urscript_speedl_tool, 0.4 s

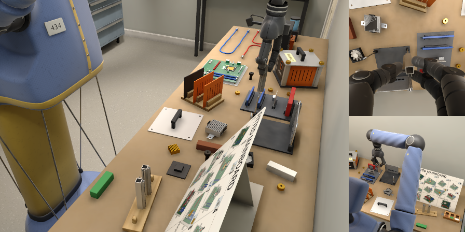R 305 438 919, -1 100 2, 52 -1 86, 13, tips 0 -18 176, 15 18 178, -15 18 177. Base. Camera 662, 0 57 82, 100 -1 0

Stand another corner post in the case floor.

speedl(in_tool([-0.002, -0.004, 0.096, -0.01, 0.01, 0.00]), a=5)
rq_move(255)
set_thumb([0.000, 0.000, 0.000])
set_index([0.000, 0.000, 0.000])
set_middle([0.000, 0.000, 0.000])
set_base([0.000, 0.000, 0.000])
